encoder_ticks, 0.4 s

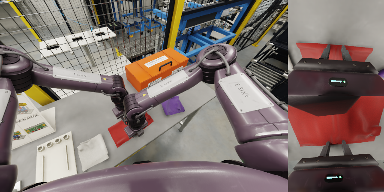R joints 93 7 -118 110 -62 -9 159, 334 14 14, 5 3 -100, 52 -85 0, 39. L joints 100 18 -127 99 -54 7 21, 434 72 14, -5 -3 -100, 52 -85 0, 36. Torso joints 772. Base. Head -6 53. Camera 129 -7 625, 60 -6 -80, -10 -100 0
3106,2126,707,3296,1345,1943,3859,39,3183,2250,601,3170,1435,2129,2282,36,772,0,0,2048,1984,2647

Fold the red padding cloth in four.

3104,2126,705,3294,1347,1943,3857,31,3181,2250,599,3168,1437,2128,2281,33,771,0,0,2048,1984,2647
